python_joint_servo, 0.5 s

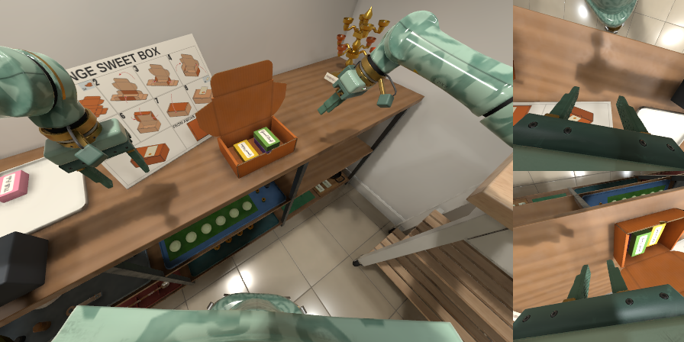R joints 98 39 -76 74 125 -89 22, 657 -193 137, 19 44 -88, -62 75 24, 31. L joints 128 72 -111 130 130 -105 123, 406 309 123, 1 -1 -100, -56 83 -1, 69. Torso joints 221. Base. Head 2 54. Camera 192 3 445, 59 2 -81, 3 -100 0
right.servo_j([1.710, 0.683, -1.331, 1.284, 2.179, -1.555, 0.383])
right.gripper.move(0.031)
left.servo_j([2.241, 1.265, -1.935, 2.262, 2.277, -1.839, 2.151])
left.gripper.move(0.069)
torso.move(0.221)
base.move(0.000, 0.000, 0.000)
head.move(0.035, 0.942)

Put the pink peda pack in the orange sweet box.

right.servo_j([1.710, 0.682, -1.332, 1.282, 2.178, -1.556, 0.383])
left.servo_j([2.263, 1.749, -1.859, 2.173, 2.357, -2.175, 1.817])
head.move(0.033, 0.942)
